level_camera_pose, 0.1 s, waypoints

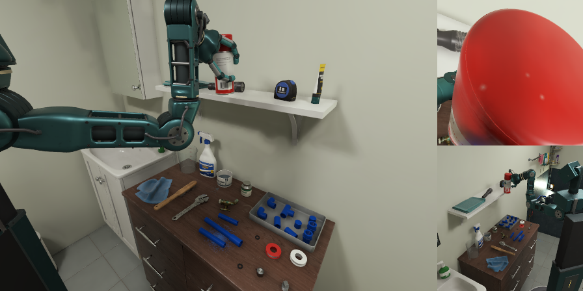R 41 29 682, 71 46 54, 60 0 -80, 57, tips 0 -50 152, 13 7 151, -39 23 152. Camera 654, 0 42 91, 100 0 0
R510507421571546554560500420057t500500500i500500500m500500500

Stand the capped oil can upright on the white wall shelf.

R531501432570549552560500420043t500510499i494491496m503493499
